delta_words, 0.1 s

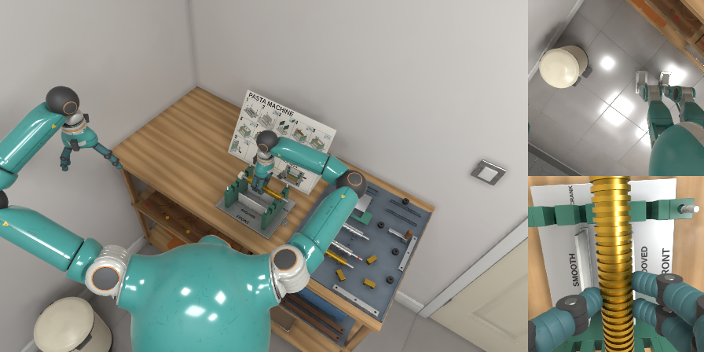R 64 1082 828, 0 100 -2, -56 -1 -83, 18, tips 0 -17 144, 12 18 146, -12 18 146. L -450 841 699, 0 100 0, 100 0 4, 126, tips 0 75 145, 12 -74 147, -12 -74 147. Base. Camera 1249, 5 78 63, 100 -6 0

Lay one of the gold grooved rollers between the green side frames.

R left 29 down 16 away 11 tipaway 0 close 15t500530483i500475489m500475489 L right 0 tipaway 0
